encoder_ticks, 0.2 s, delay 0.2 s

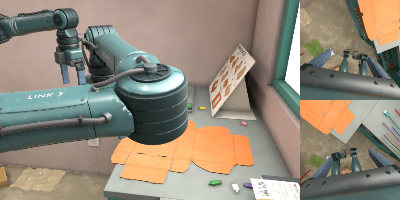R joints 95 40 -85 114 -83 96 -105, 395 -131 220, 0 0 -100, 0 -100 0, 110. L joints 100 40 -87 104 100 -97 65, 439 150 247, 0 0 -100, 0 -100 0, 110. Torso joints 342. Base. Camera 100 -642 519, 60 71 -37, 76 -65 -1
3132,2504,1086,3349,1108,3145,853,110,3188,2500,1059,3232,3186,941,2791,110,342,0,0,2048

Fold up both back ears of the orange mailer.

3132,2504,1086,3348,1108,3145,852,110,3188,2499,1059,3231,3186,941,2791,110,343,16,39,2002
